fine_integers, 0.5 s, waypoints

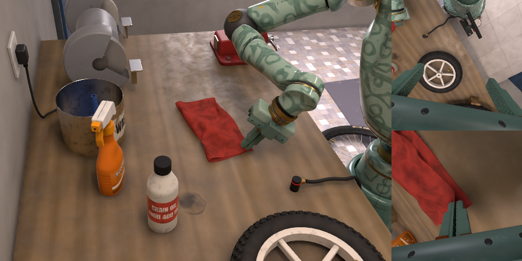R 363 -346 22, 19 -46 -86, -33 80 -50, 2. L 412 -4 432, 0 0 -100, 0 100 0, 110. Camera 1119 -65 723, -66 -38 -64, -54 84 5
36291,-34629,2203,-5687,28811,-7749,188,41189,-432,43155,-10,-31409,-7,11000

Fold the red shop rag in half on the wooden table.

36889,-36300,6258,-5705,28817,-7788,293,41181,-426,43167,-9,-31412,-4,11000
